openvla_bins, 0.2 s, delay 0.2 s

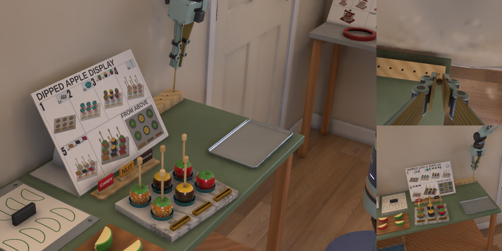R -41 -229 2066, -20 83 52, 55 -34 76, 12. Base. Camera 918, 3 -88 -47

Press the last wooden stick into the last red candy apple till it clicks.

133 133 92 128 128 127 0 128 128 128
